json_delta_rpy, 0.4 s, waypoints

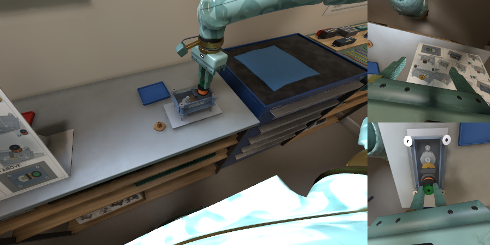R 513 -237 956, 0 0 -100, 98 21 0, 23. L 402 336 1106, 0 -1 -100, 1 100 -1, 110. Base. Head -21 55. Camera 169 -26 1278, 53 -20 -82, -36 -93 0

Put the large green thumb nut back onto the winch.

{"right": {"position": {"x": 0.5, "y": -0.1, "z": -0.5}, "rotation": {"roll": 0.0, "pitch": 0.0, "yaw": 2.3}, "grip": 0.31}, "left": {"position": {"x": 0.1, "y": 0.3, "z": -0.1}}, "base": {"forward": 0.1, "left": 0.1, "turn_left": 0.0}}
